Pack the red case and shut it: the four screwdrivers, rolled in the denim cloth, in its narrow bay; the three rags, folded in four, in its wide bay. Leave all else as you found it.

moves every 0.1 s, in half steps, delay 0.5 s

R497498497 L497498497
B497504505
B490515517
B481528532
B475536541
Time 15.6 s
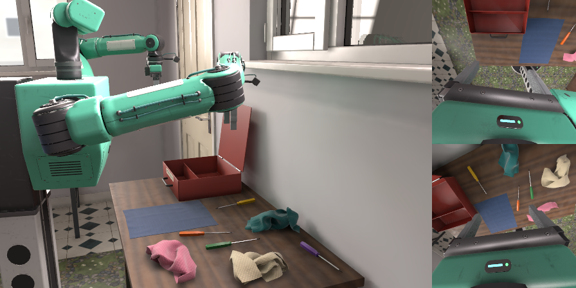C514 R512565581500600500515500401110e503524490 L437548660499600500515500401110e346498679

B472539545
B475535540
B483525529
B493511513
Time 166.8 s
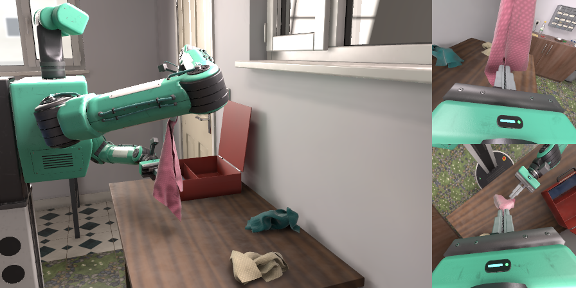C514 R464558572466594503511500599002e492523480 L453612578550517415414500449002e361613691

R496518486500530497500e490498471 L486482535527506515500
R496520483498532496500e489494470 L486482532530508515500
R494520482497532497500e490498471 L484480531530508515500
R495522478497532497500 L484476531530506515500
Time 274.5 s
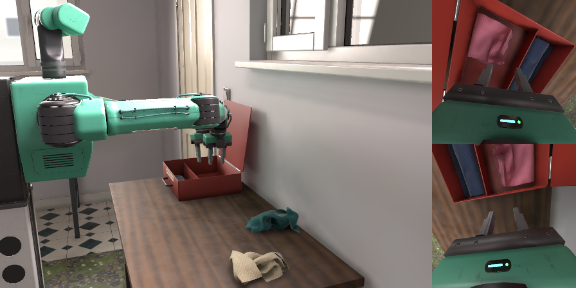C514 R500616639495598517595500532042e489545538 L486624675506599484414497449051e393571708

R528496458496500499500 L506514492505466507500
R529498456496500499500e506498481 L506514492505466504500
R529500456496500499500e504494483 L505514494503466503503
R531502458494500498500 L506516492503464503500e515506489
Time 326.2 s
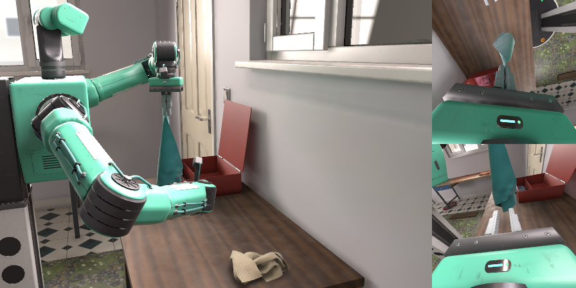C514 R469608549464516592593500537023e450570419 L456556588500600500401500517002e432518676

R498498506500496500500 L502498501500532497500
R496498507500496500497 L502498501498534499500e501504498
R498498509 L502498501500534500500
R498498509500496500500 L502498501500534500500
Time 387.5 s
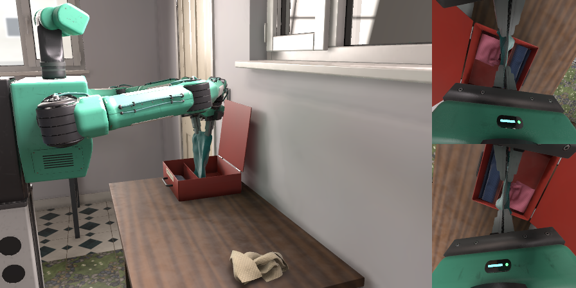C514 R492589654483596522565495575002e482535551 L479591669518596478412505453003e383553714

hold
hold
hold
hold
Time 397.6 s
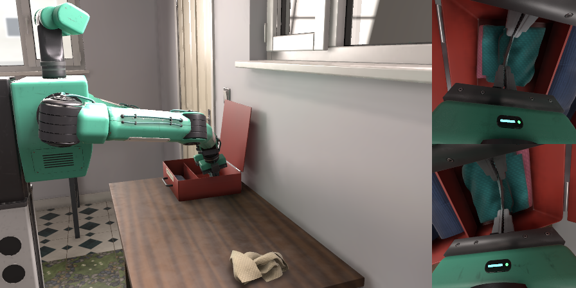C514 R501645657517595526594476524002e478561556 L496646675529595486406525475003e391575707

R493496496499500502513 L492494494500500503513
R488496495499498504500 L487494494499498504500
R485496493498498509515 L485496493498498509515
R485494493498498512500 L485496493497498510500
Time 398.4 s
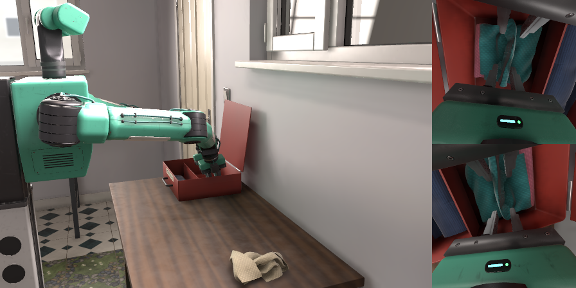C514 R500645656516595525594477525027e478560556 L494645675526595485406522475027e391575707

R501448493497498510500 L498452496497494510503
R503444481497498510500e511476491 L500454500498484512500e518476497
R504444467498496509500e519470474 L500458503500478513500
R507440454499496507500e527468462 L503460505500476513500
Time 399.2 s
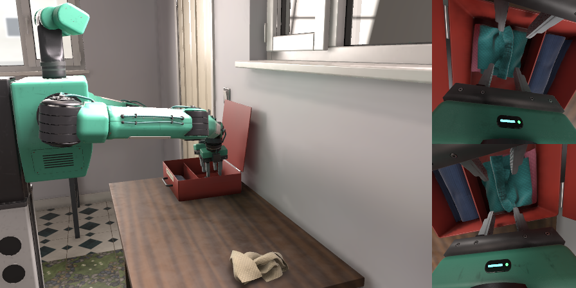C514 R498633654499598521595495529042e480556553 L491634674511598482406504466045e395569707

hold
hold
hold
R501498496 L500496494
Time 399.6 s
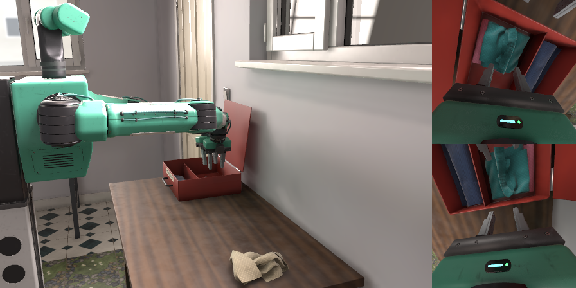C514 R500622645494598520595499532042e486550544 L492627675506598484412497452045e398566706

L500496494
hold
hold
hold
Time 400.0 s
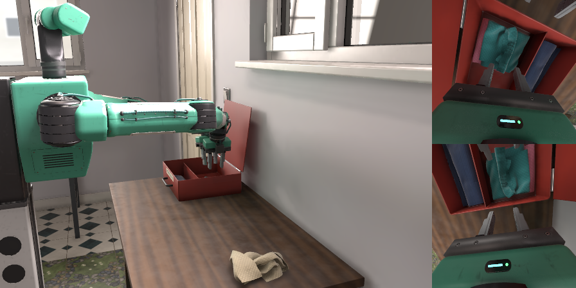C514 R499622646494598520595500532042e486550545 L492628676506598483412497452045e398566707

R504488477497500500500 L503500497502488504503
R509480458496500499500 L508502496503474505505
R513478451496500499500 L511504496505470504500
R511480449496500499500 L511504496505470504500
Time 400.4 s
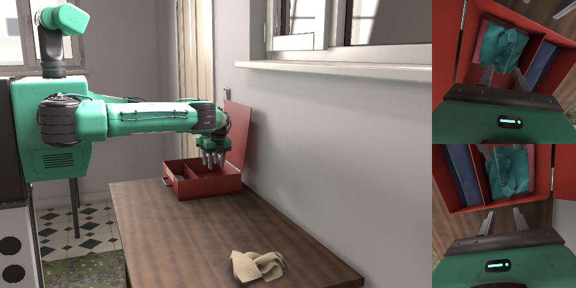C514 R500623646494598520595500532042e486550544 L492627675506598483412497452045e398566706

R511480449496500499500e514480465 L510504498503470505500
R511480447496500499500 L510506498503470505504
R511480444494500498500 L508506496503470505500
R512482442494500498500 L510506495503470505500
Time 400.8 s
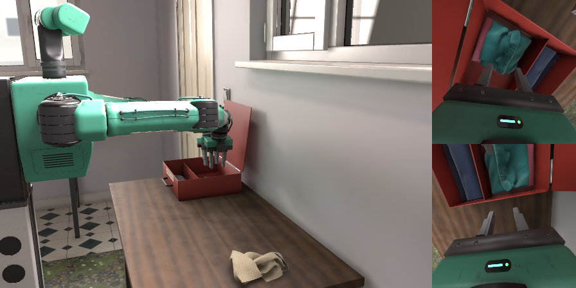C514 R501620640494598518595500532042e488548541 L494628675505599486419496442050e400566706

R512484442496500499500 L508508496503468505500
R512486439496500499500 L508510496503468505504
R510488438496500499500e508482457 L508508496505468504500
R510490435494500498500 L510508495503466503500
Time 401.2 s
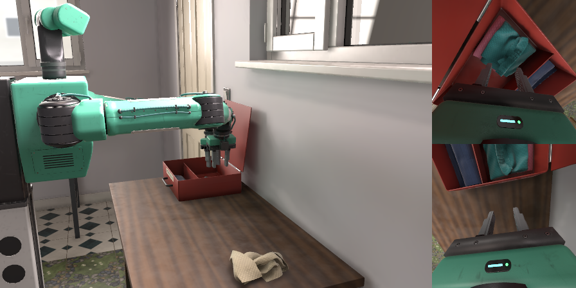C514 R504616629495599515595500532042e491544532 L496630675505599489435495424054e403567704

R509490434493500499500 L508510496503464503500e519500487
R510490432493500499500 L510512495503464503500
R513492429494498498500 L511510493503466503500
R512494427494498498500 L508514494503464503500
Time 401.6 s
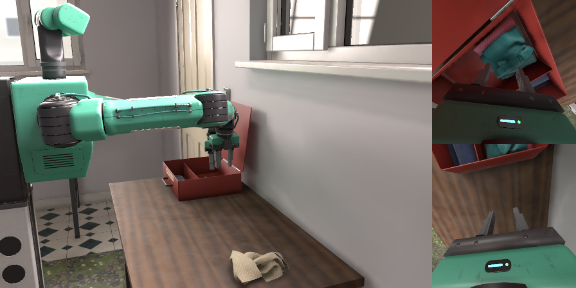C514 R507613616497599511595500532042e494541521 L499632675503600493455494411058e406568702

R511494425494500498500 L508514494504464501500
R511494425493502499500e499492449 L507514495504464501500
R511494425493500499500e496486449 L505516497503464503500
R511494428496500499500 L501518498503466503500
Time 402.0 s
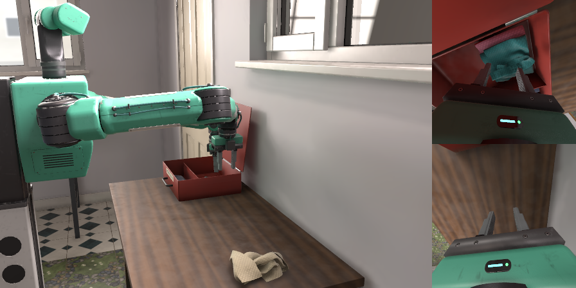C514 R510611602498600506595500532042e495537510 L501635674502600495481496402058e409569699

R511498425 L498522499503476503500
R511498425 L498526499502484501500
R509498427e490498444 L497528497500488500500
R511498428 L497526497500490500500
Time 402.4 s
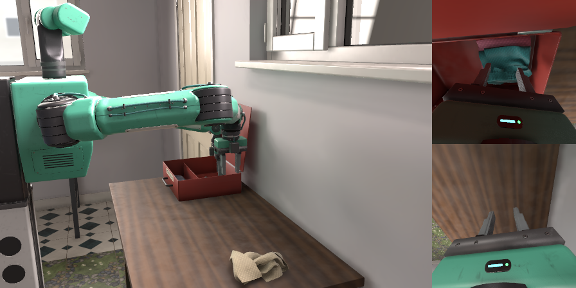C514 R513610586500600502595500532042e496535497 L503639674501600499510499400058e412571697

R510498430 L494516498500492500500
R511502428 L488506495
R513502432 L478498492501498498500
R513504435e484500457 L467498490
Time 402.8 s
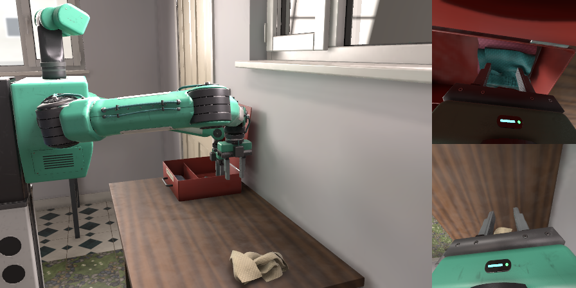C514 R516610569500600501595500532042e494534483 L503644673500600500527500404058e413574695

R510504438 L464496490
R511504441 L467494490e484496513
R511506444 L469492490e484494513
R511508447 L469492490e485496511
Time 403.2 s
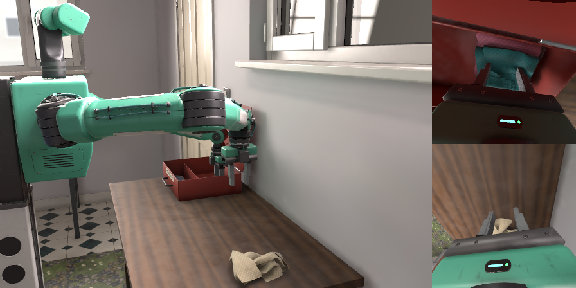C514 R519610554500600501595500532042e491534469 L502648673500600500532500405058e413576694

R509506452 L471494491
R509506458 L474494491
R508506462 L474496491
R507504464 L475496492
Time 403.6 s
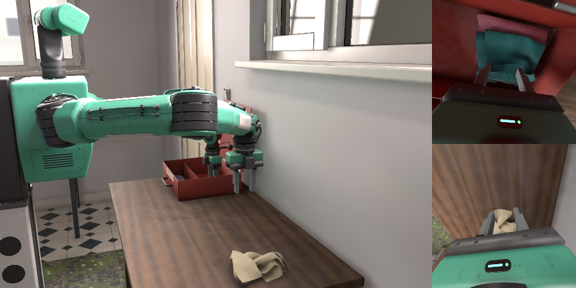C514 R522612540500600501595500532042e486534458 L495647670500600501532500405058e407576698

R506504468 L477498493
R505504473 L480498493
R503502484 L487498497
hold
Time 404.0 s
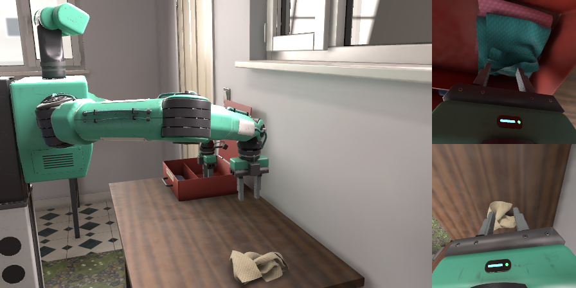C514 R525614530500600500595500532042e483536450 L489646668500600501532500405058e403575701

hold
hold
L498498499
hold
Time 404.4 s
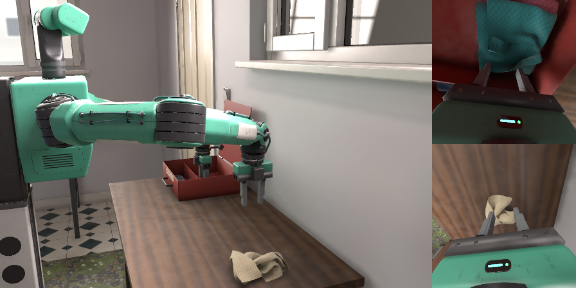C514 R526615523500600500595500532042e480537446 L484646667500600500532500405058e399575703

R496498502 L497498500
R496498505 L497498503
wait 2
R497498500
L497498500
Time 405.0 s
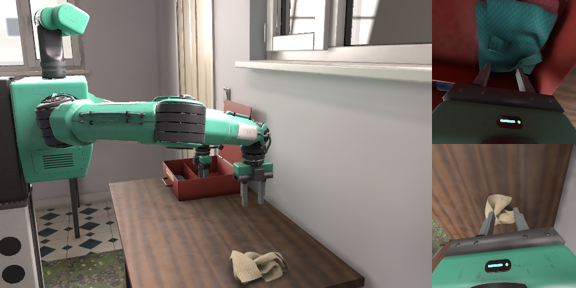C514 R527615523500600500595500532042e480537446 L484646667500600500532500405058e399575703

L497496500
L499488502
L500478500
L502472501
L506472502
L516468503
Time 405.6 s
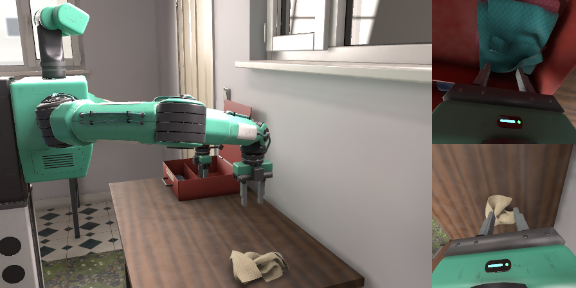C514 R526615524500600500595500532042e480537446 L484646667500600500532500405058e399575703

L525466505498500499497
L538468508
L546474507500500500500
L545486509e543490476
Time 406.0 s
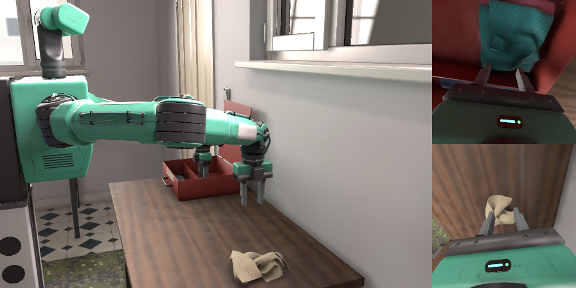C514 R526615524500600500595500532042e480537446 L484642667500600500532500405058e399573704

L541496511500500500497
L536500510
L535500508
L533502507
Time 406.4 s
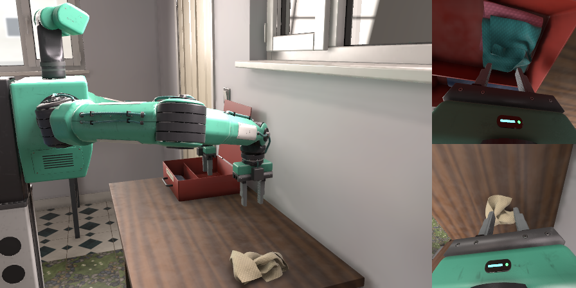C514 R526615524500600500595500532042e480537446 L490635669500600500532500405055e403571702

L528504508
L515502504
L502500501501500498497
hold
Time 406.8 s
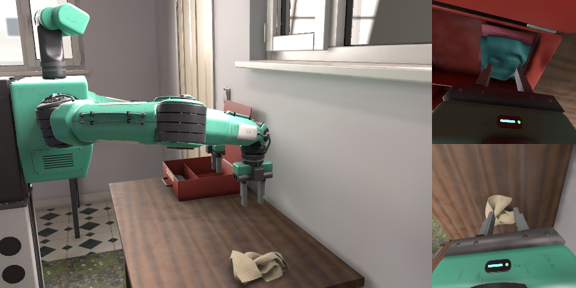C514 R526615524500600500595500532042e480537446 L500634671500600500532500405052e411570698

L496498499500500500500
hold
hold
L497502500500500500508
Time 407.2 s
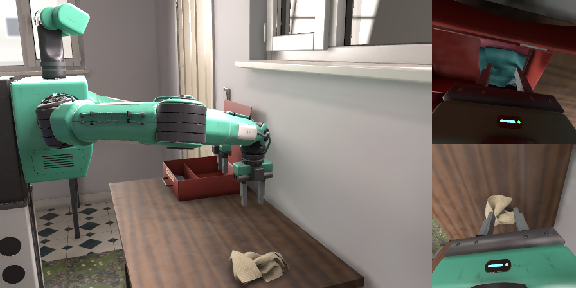C514 R526615524500600500595500532042e480537446 L506635673500600500532500405052e415570694

L498512496
L498524490500500500509
L496528489
L496528492500500500505
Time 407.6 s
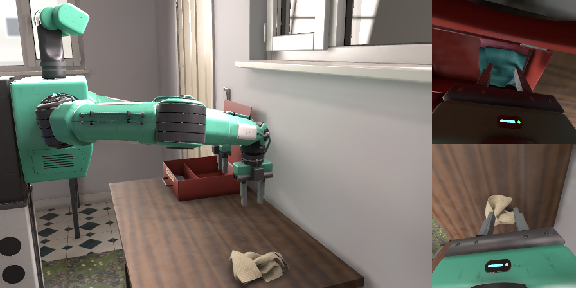C514 R526615524500600500595500532042e480537446 L506635672500600500532500405049e415570694

L495528493
L494526495
L495526496
L494526498e504508493
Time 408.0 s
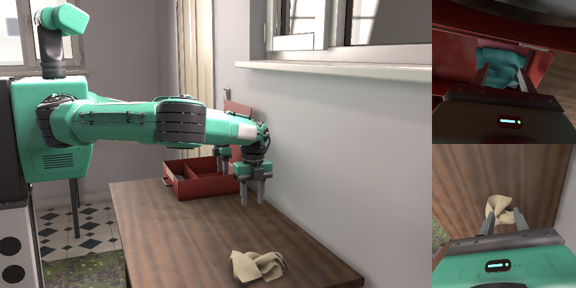C514 R526615524500600500595500532042e480537446 L506639671500600500532500405066e416572694

L494520498
L494510498
L487504497
L481500494
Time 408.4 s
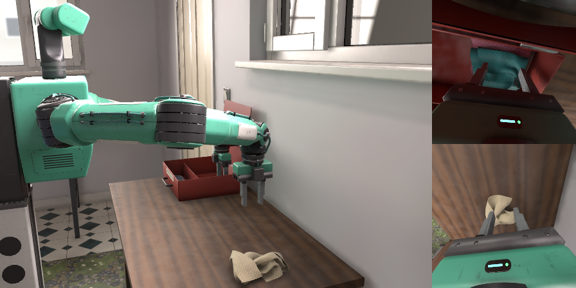C514 R526615524500600500595500532042e480537446 L506645670500600500532500405070e416575692

L477498493
L474496494
L472496492
L474496491
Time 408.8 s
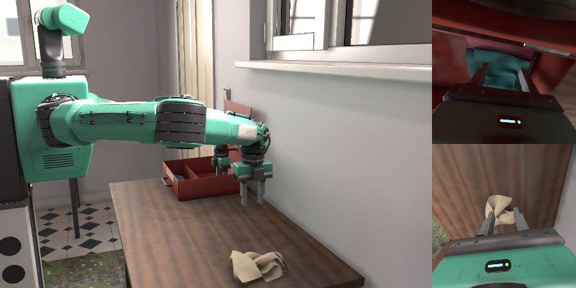C514 R526615524500600500595500532042e480537446 L505649669500600500532500405070e416576692

L475496492
L477494493
L477492493
L477492493
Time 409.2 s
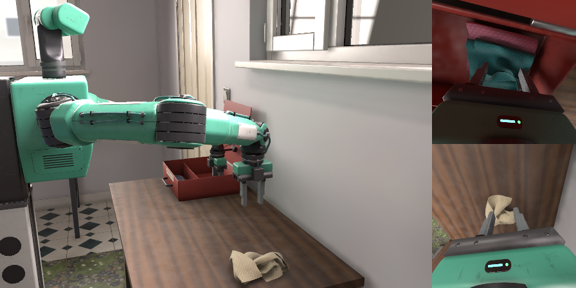C514 R526615524500600500595500532042e480537446 L500649667500600500532500405070e412577694

L478492492
L477494493
L478494495
L480494493
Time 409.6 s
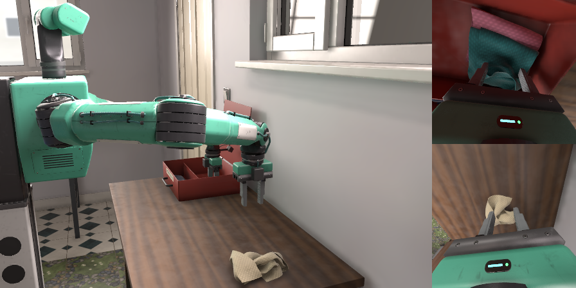C514 R526615524500600500595500532042e480537446 L495648666500600500532500405070e408577697

L481496494e495494506
L481496494
hold
L496498499
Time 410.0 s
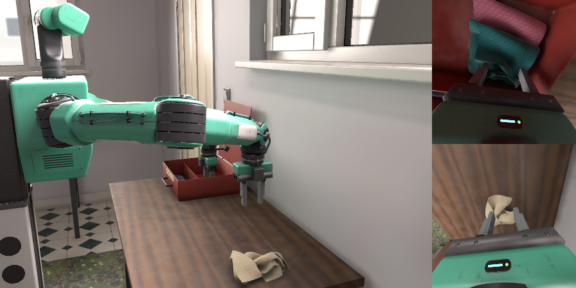C514 R526615524500600500595500532042e480537446 L490647664500600500532500405070e405577699

hold
hold
hold
hold
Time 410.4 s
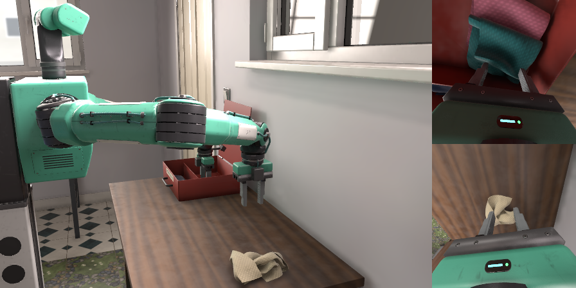C514 R526615524500600500595500532042e480537446 L486647663500600500532500405070e402576701

R514498486500494500500 L498488499
R530500473500490500496e500498500 L500478500
R537504466500488500500e500498500 L500470503
R537504466498486499496 L500466503500500500497
R537506466498486499500 L502460504500504500500
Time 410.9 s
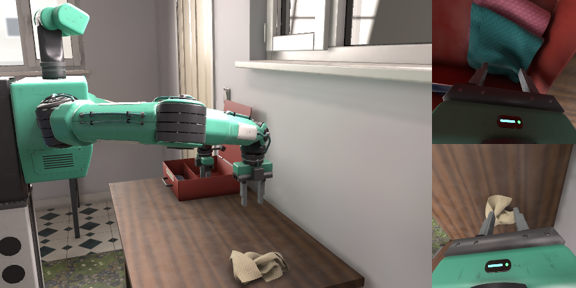C514 R526615524500600500595500532042e480537446 L486647663500600500532500405070e402576701

R537506469501486498500 L503456505500508500497
R534508469501486498500 L509448508500510500500
R531510469500484500495 L516442509500512500496
R529512472500484500500 L519444511500514500500
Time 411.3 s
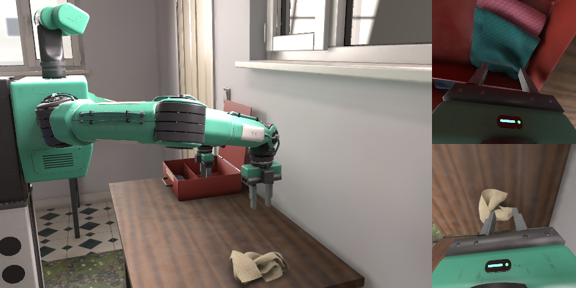C514 R533616518500600500592500539034e480537445 L487642663500600500532500405070e402574702

R526514475498484499500 L521452512500514500494
R524516478498486499500 L522460514500514500500
R520518480500486500496 L522468514500514500496
R516518484501486498500e508504512 L524476512500514497500
